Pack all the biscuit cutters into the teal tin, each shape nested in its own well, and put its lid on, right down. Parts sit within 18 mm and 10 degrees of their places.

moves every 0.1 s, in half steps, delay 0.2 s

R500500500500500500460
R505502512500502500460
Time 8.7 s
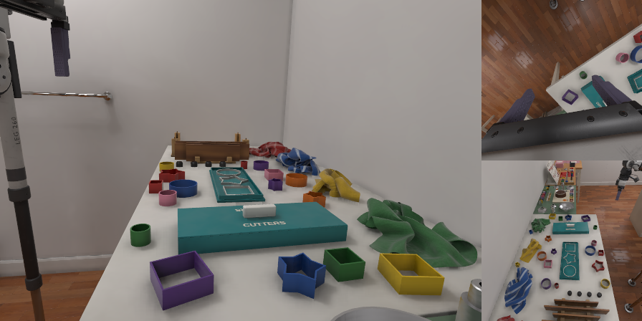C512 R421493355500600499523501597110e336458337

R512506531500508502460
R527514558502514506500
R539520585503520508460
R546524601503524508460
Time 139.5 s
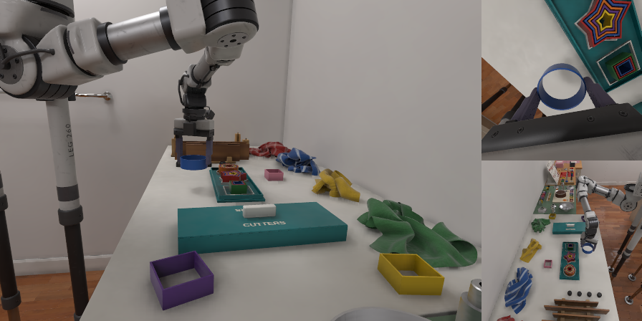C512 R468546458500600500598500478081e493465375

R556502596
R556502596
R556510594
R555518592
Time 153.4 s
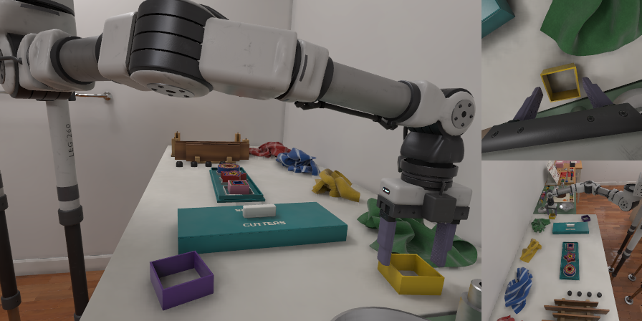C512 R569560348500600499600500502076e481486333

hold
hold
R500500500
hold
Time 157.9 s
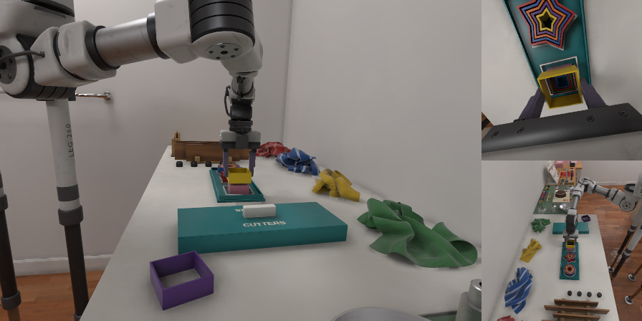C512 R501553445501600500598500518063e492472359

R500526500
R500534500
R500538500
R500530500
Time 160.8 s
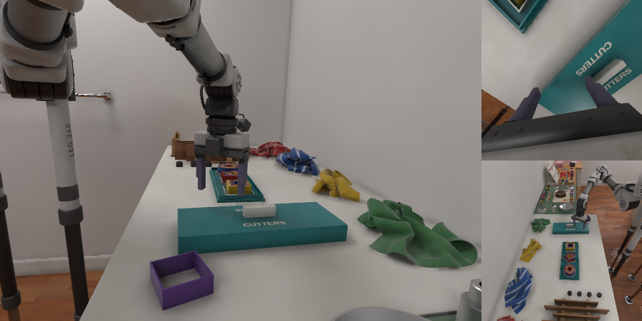C512 R490549394501600500592499461085e461462316

R479500385500538500500e381522439
R479500383500538500500
R477502385500538500500
R477506385498538500500
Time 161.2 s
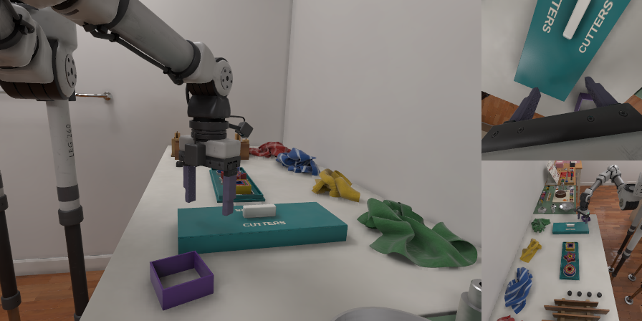C512 R485549370501600500578499438085e438464302

R477514387498538500500
R480524403500534500500
R487534433500526500500
R495532464500516500500
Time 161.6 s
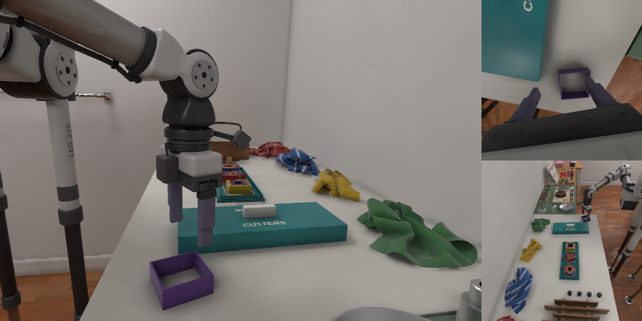C512 R481551350500600500562499421085e414464296

hold
R500504498
R500500500498500500500
hold
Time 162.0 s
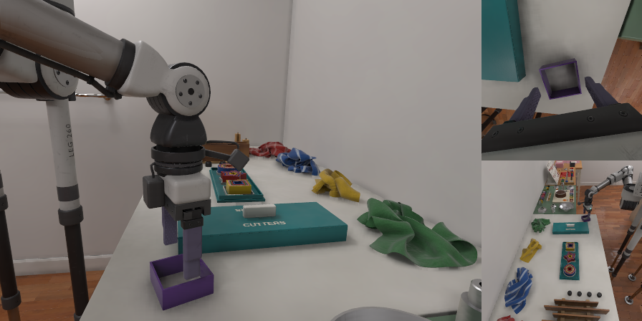C512 R479556341500600500551500414085e408466295

hold
R500510502
R500520502
R502532502
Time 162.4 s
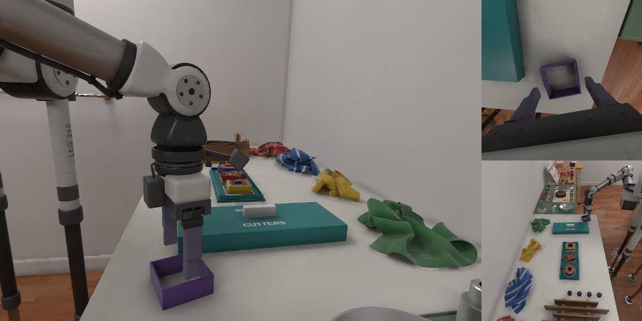C512 R479556341500600499551499414085e408466295

R502536500
R500532500
R500522500
hold
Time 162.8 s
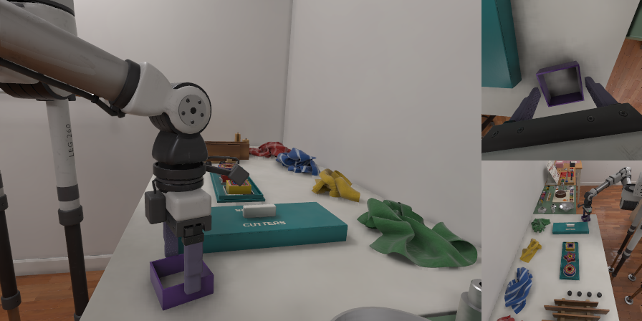C512 R479563341500600499551499414085e410469295

R500504500
hold
hold
hold
R500500500500500500484
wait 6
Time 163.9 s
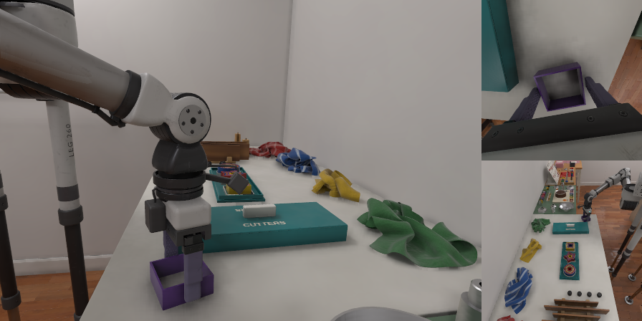C512 R479565341500600499551499414085e411471294

hold
hold
hold
R500488500
R500470502
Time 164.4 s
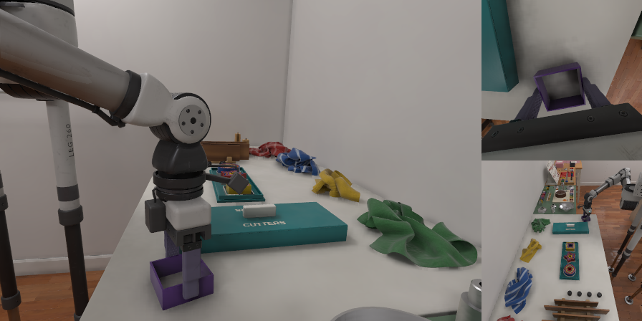C512 R479565341500600499551499414072e411471294

R503446510500502500500
R506422528500504500500
R510420553500506500500
R514438579500508500500
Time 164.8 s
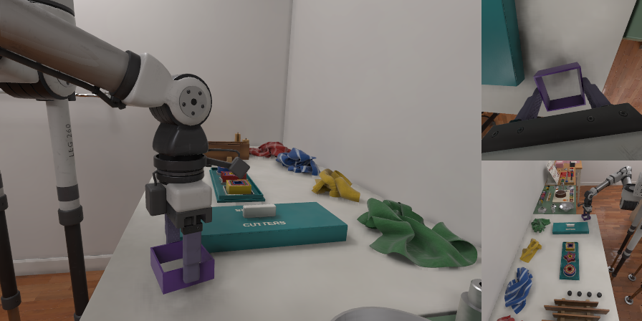C512 R480557342500600499550499413072e410468295

R520464597500510500500
R520484605500510502500
R522494607500510502500
R523500609502508500500
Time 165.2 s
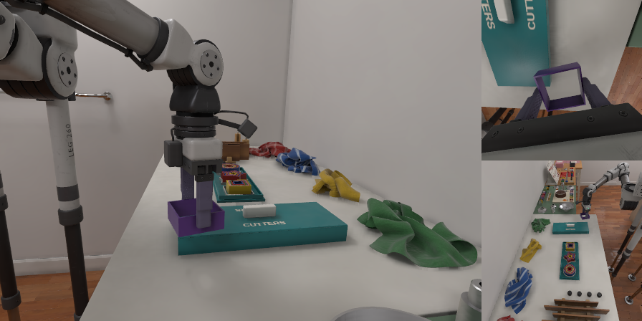C512 R483546358500600499545499411072e419460298

R521500609502508500500
R521500609502510500500e608508550
R523500609500510500500e609508558
R523500609500510500500
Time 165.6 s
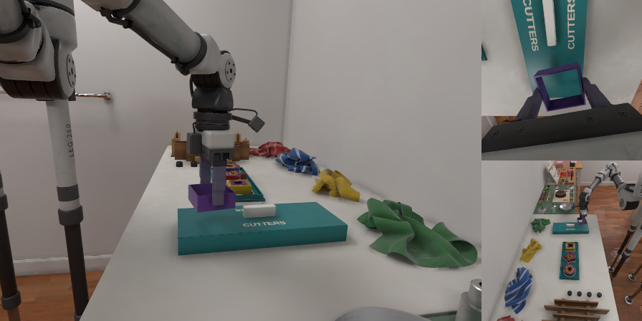C512 R487546380500600499539500408072e441459305

R520500607500510498500
R520500607500510498500
R520500607502510500500
R523500609502510500500
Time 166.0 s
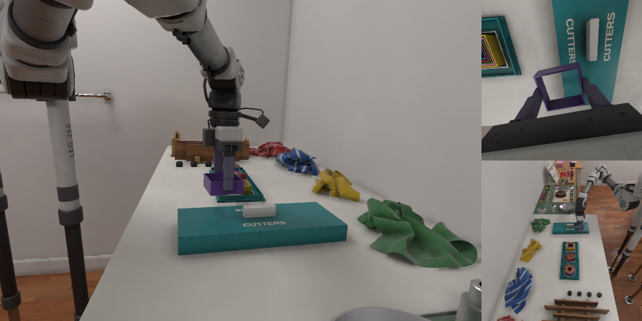C512 R492546402501600499532499405072e463460319

R523500609500508500500
R521500609500508500500
R520506607500510500500
R520516605502510498500
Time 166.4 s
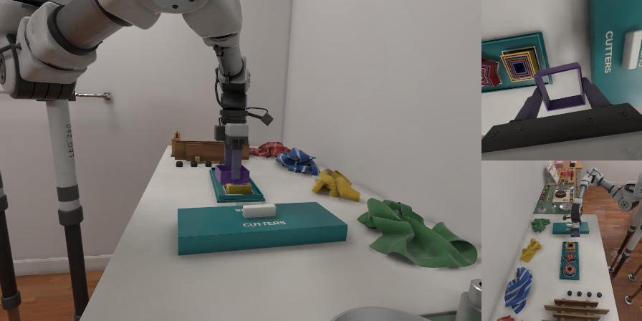C512 R497546424500600499526499403072e479461337

R517528587502508498500
R513538559500506500500
R506534528500504500500
R503518510
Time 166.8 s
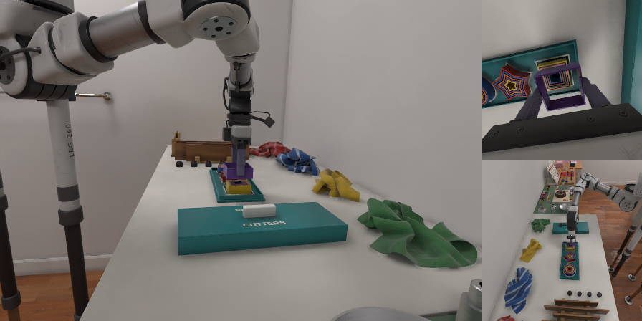C512 R500550443501600499520499402072e489465356

hold
hold
R500502500
R500508500
R500518500
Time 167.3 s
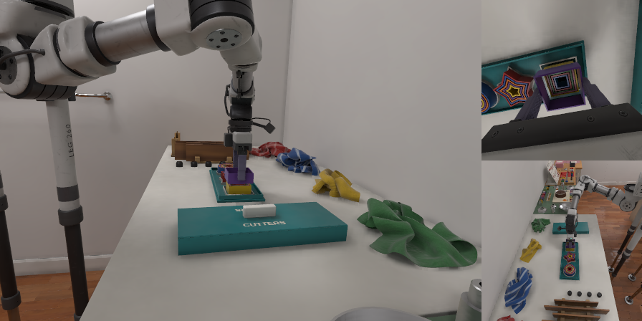C512 R501553445501600499519499402072e491467360

R500526500
R500534500
R500538500500502500500
R500530500
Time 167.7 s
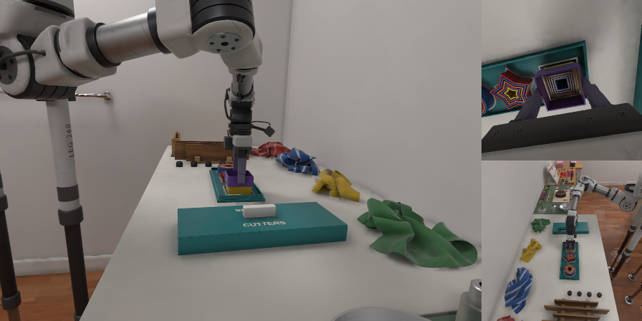C512 R501556445501600499519499402072e492469361

R500520500
hold
hold
hold
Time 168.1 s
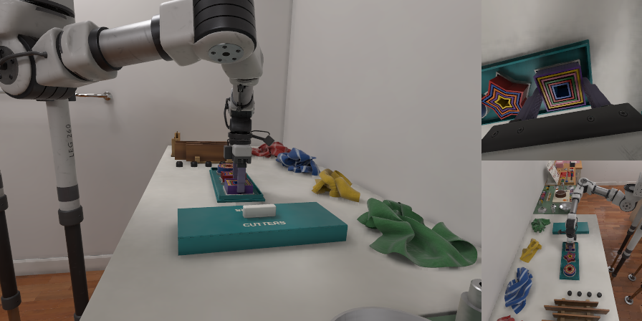C512 R501562445501600499518499402072e493472362

R500500500500500500510
R500500500500500500509
hold
hold
R500490500
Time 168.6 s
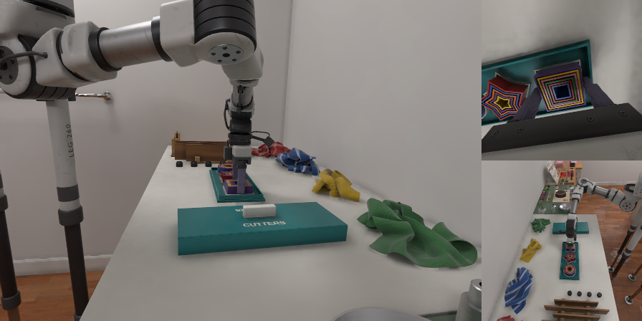C512 R501563445501600499518499402082e493472362

R500470500
R503446486
R507430457500498500500
R514434427
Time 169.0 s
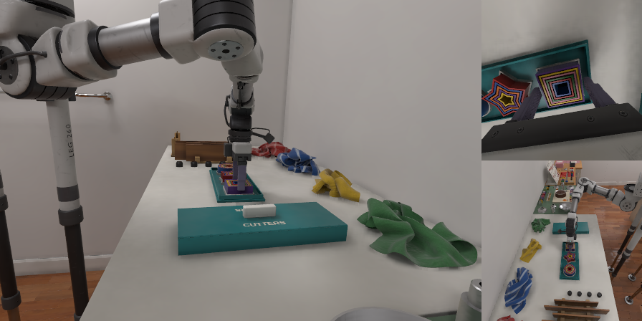C512 R501559445501600499518499402081e492471361

R519456404500498500500
R520480392500498500500
R521494386500496500500
R521500386
